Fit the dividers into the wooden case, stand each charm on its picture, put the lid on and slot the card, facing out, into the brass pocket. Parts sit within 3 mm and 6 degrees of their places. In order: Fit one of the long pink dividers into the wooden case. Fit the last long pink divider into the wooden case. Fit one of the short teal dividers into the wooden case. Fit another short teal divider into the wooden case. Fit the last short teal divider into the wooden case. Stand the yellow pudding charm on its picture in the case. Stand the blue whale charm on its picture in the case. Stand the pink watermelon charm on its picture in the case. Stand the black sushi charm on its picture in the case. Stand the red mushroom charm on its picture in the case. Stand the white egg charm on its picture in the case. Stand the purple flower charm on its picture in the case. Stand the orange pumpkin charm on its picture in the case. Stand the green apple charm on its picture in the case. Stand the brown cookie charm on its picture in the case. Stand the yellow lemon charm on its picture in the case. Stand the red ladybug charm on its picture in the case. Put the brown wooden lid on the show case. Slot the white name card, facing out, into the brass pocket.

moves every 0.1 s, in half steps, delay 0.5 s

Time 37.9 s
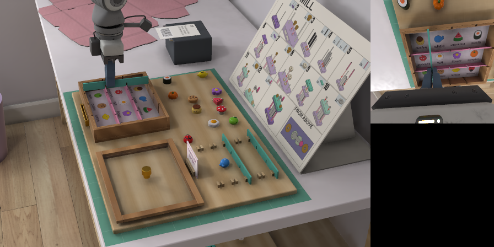C534 R450678567495600498528500404003e407551527

R504506500502502496500
R504504500502502494500
R504504498502500494500
R504504496502498494500
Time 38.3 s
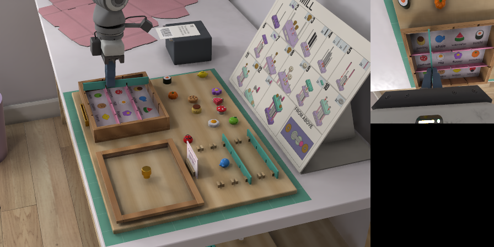C534 R450679568494600498529500404003e407552528

R504504494500496496500
R504504494500496496500
R504504496500494496500
hold
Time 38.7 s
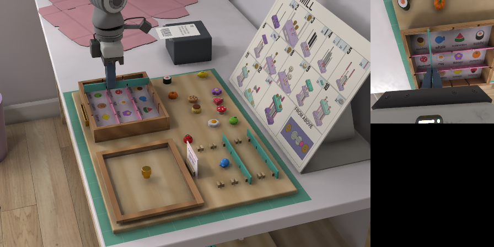C534 R450680568497600499527500404003e407551528

R504502498500498498500
R502502500500500498500
R502502502500502498500
R502502504500504498500
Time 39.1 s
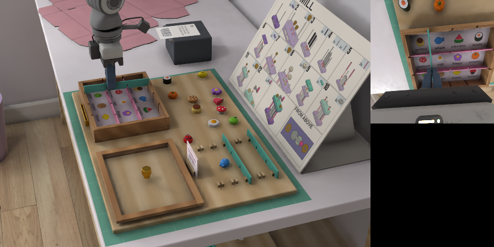C534 R451680567499600500529500404003e406551527

R500502506500504500500
R500504504
R500506500502500498500
R500506498502498498500
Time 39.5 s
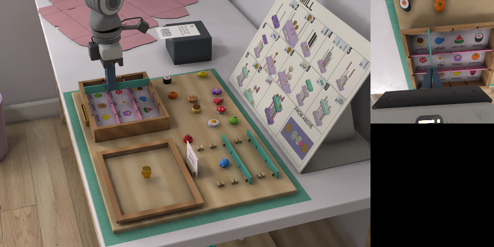C534 R451680567501600500530500405003e406551527

hold
R500500500
hold
R500500500500500500490
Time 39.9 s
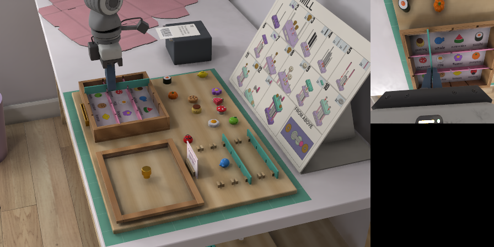C534 R451681568501600500528500404003e406551528

R500502500
R500508500
R498510500
R498510500
R500510500
R500516500
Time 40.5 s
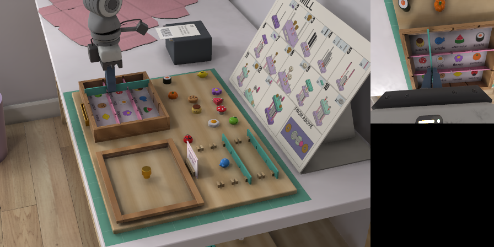C534 R451682567502600501529500404003e406551528

R500520500
R500500500
hold
hold
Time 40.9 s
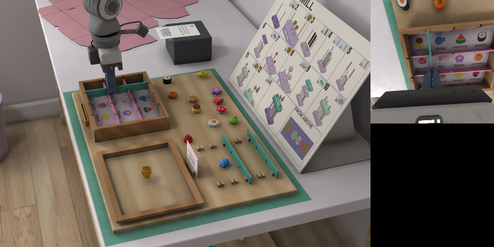C534 R451683567502600501529500404002e407552529

hold
hold
hold
R498498498
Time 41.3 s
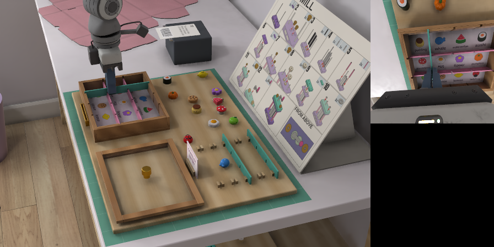C534 R451683567502600501529500404002e407552529

R498496498
R500492500
R500490500
R500490500
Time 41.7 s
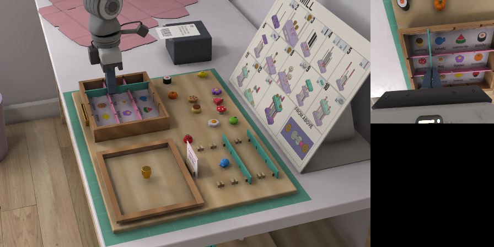C534 R451683567502600501529500404002e407552529

R500490500
hold
hold
hold
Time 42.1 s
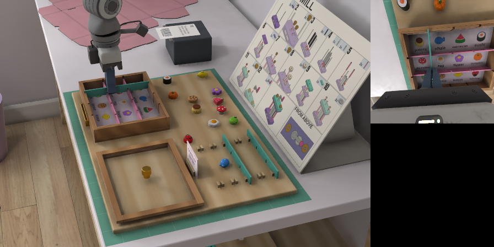C534 R451682567502600501529500404002e406552528

R500496500
R500490500
R500486500
R500482500
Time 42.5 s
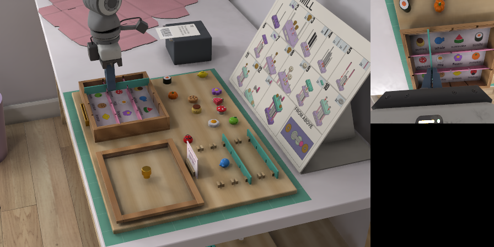C534 R451681567502600501529500404002e406551528

R500478500
R500478500
R498482500
R498486502
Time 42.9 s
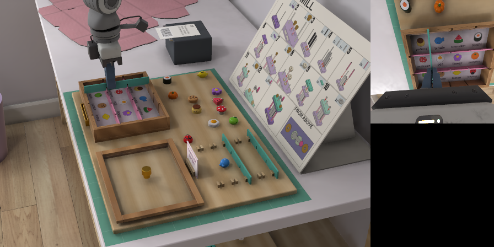C534 R451680567502600501529500404002e405550527

R498492508
R496498516
R492502530
R487502540
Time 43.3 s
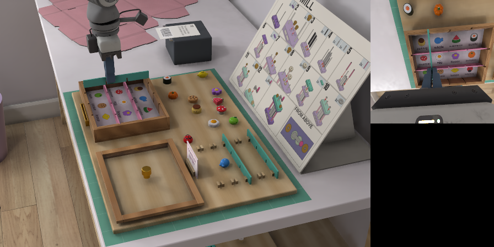C534 R451675567502600501529500404002e403548526

R485502544498500502500
R485504544
R490504534500500502500
R494500522
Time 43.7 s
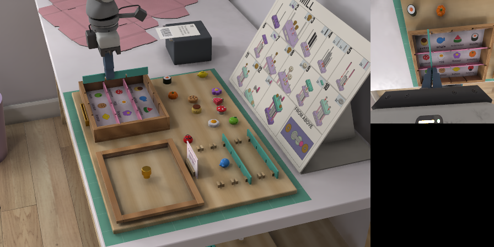C534 R450674570502600501529500404002e402548526

R498500510
R498500504
hold
hold
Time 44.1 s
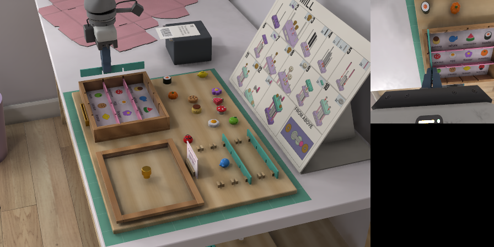C534 R447674578501600500529499404002e402550531

hold
R500500500500500500504
R500504500
R500508500502500498500
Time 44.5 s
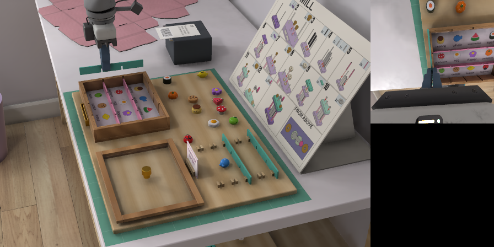C534 R446675581500600500529500404002e402551532

R500510500
R498510500
R500510500
R500510500
R500510500
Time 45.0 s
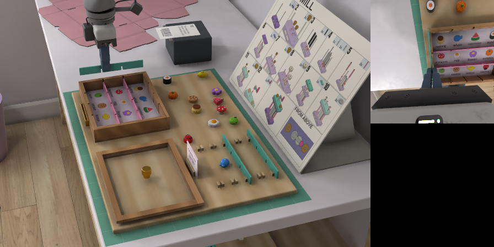C534 R446675581500600500529500404003e402551533

R500510500
R500508500
R500506500
R498506500
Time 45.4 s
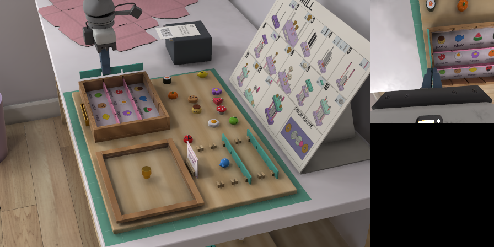C534 R446677581501600501529500404003e402552533

R498508500
R500500500500500500500
hold
hold
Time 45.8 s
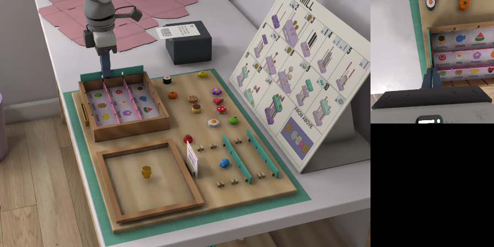C534 R446679581501600501529501404003e403553534

hold
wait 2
R498500500500500502510
R498500500500500502508
hold
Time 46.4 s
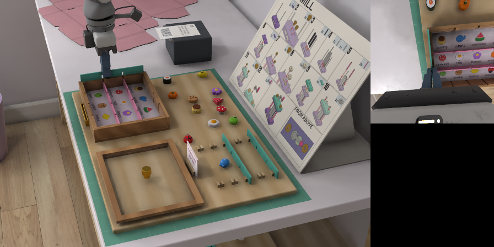C534 R446679581502600501529501404003e403553534

hold
hold
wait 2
R494500498
R486498496
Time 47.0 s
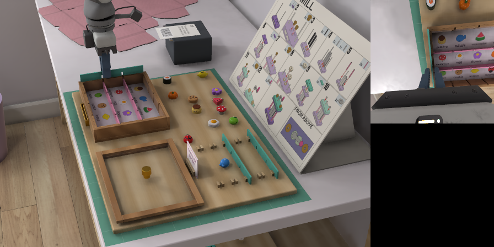C534 R446679581501600501529501404012e403553534

hold
hold
R500500500
hold
hold
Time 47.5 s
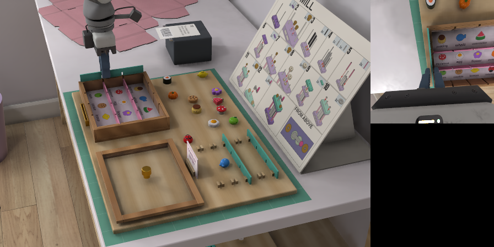C534 R445679581501600501529501404011e403553534

hold
R512500502
R520500504
R516500504
hold
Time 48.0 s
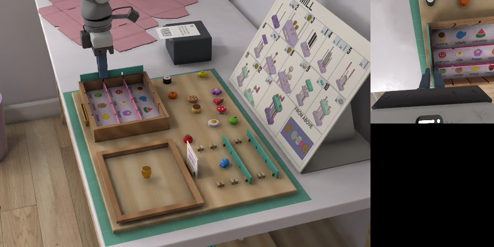C534 R444679581501600501529501404011e402552534

hold
R500500500500500500490
R500500500
hold
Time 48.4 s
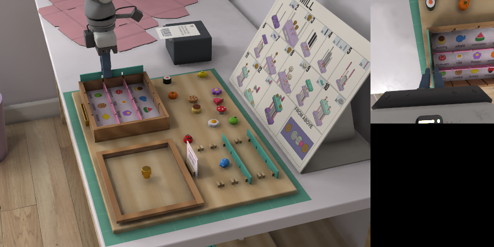C534 R446679581501600501529501404011e403553534

hold
hold
hold
R500490498
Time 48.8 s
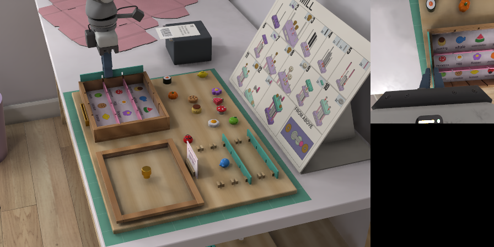C534 R447679582501600501529501404009e404553534

R500482496
R504476482498500502500
R510476466498500506500
R517484448498502508500
R517494440496502510500
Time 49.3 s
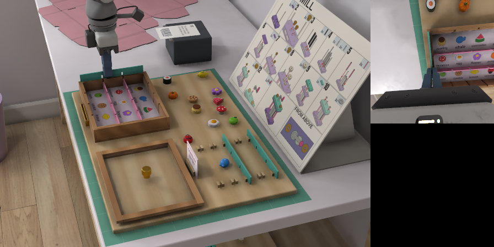C534 R447679582501600501529501404002e404553534

R513500452496500508500
R508502470498500506500
R504506486
R502510496
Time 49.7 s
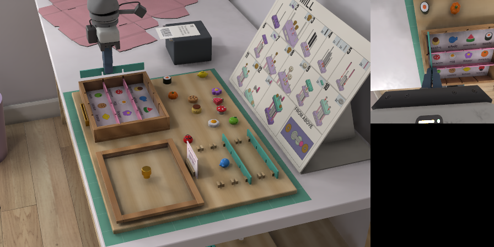C534 R449674576498600500529501404002e403551531

R500510500
R498508500
hold
R500502500
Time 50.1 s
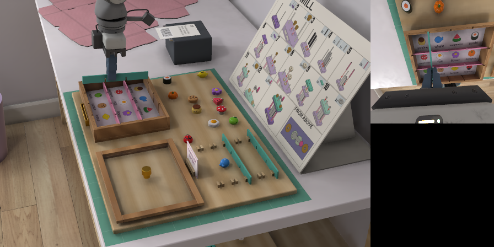C534 R451674567492600498528500404002e406550526

hold
hold
hold
R500502500500500498504
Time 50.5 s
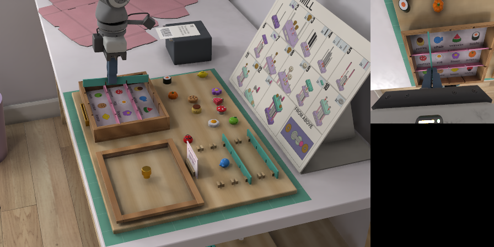C534 R451676567493600498528500404002e407551527

R500508500
R500510498500500498500
R500506500
R500504502
R500502506
R500502506500498502500
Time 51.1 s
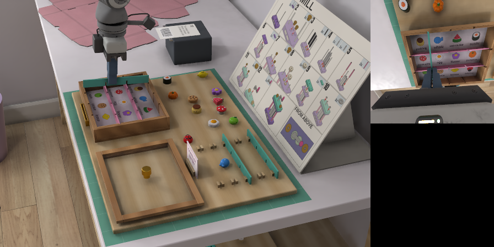C534 R451677567493600498528500404002e407551527

R502502506
R500504504
R500504502502498498500
R500504500502498498500
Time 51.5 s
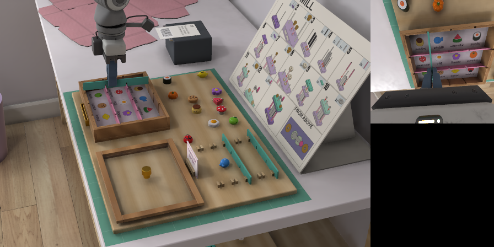C534 R451678567494600498528500404003e407552527

R502504500502502496500
R504506500502504494500
R502504498502502494500
R502504496502500494500
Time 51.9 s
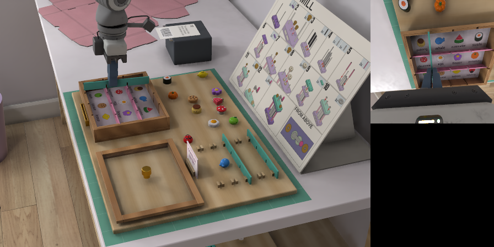C534 R451679568494600498528500404003e408552528

R504504496500498496500
R504502494500496496500
R504502494500494496500
hold
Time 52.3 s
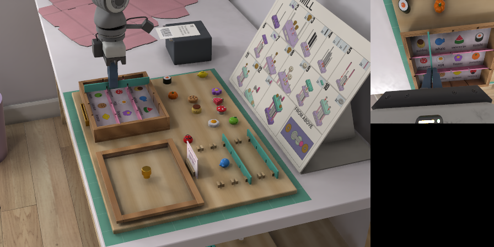C534 R452680568497600499527500404003e407552528

R502502496500496498500
R502502498500498498500
R502504500500500498500
R500504502500502498500
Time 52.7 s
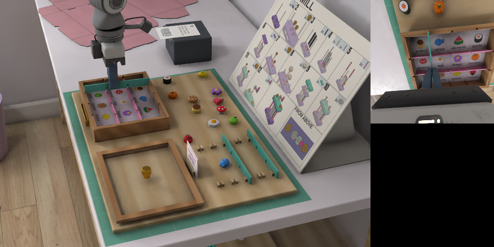C534 R452680568499600500529500404003e407551528

R500504504500504498500
R500504506498504500500
R500504502500502500500
R498506500
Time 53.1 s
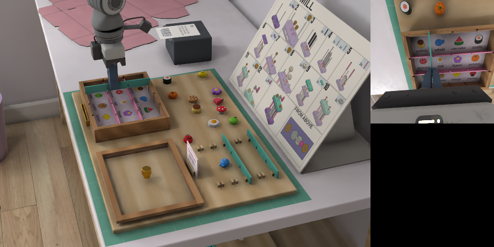C534 R452680567500600501530501405003e407551527

R498504498502498498500
hold
R500500500500500500500
hold
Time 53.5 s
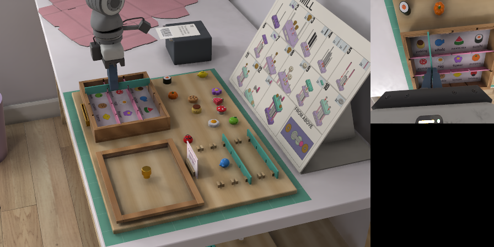C534 R452681568501600500528500404003e407552528

R500500500500500500490
R500504500500500500500
R500508500
R500510500
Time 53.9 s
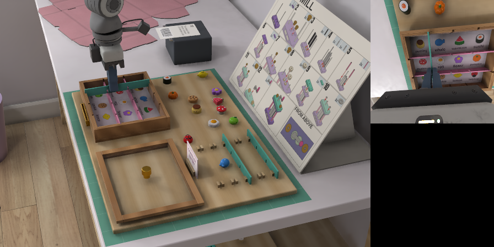C534 R452682568502600501529500404003e407551528

R498510500
R498512500
R500512500
R500514500
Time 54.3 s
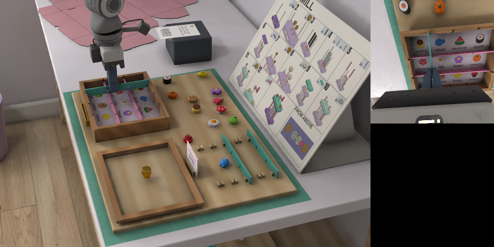C534 R452682568502600501529500404003e407552528

R500514500
R500508500
R500504500500500500510
hold
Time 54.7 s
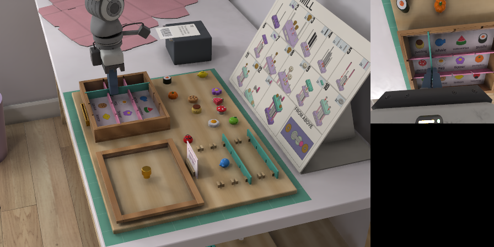C534 R452684568502600501529500404002e408553529

hold
hold
hold
hold
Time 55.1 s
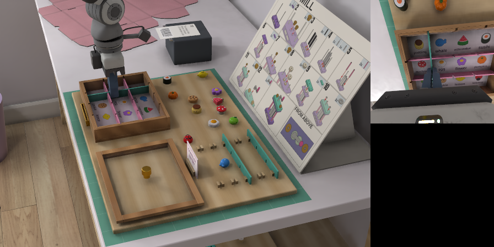C534 R452686568502600501529500404002e409554530

R500498500
R500484498
R500468498
R500458500
R504460496500504500500
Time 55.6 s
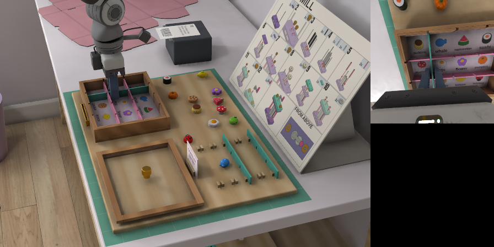C534 R452687568502600501529500404012e409554530

R520474482500514500500
R540490465500526500503
R567500445500542500500
R587500429498554500500
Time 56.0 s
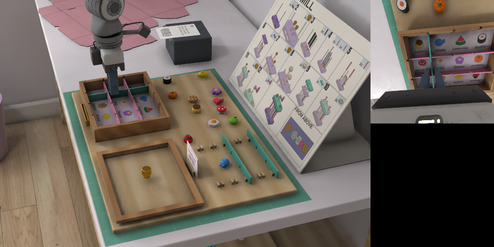C534 R452684568502600501529500404012e408553529

R597500419498560502500
R599500417500562500495
R599500417500564500500
R597500417500564500500
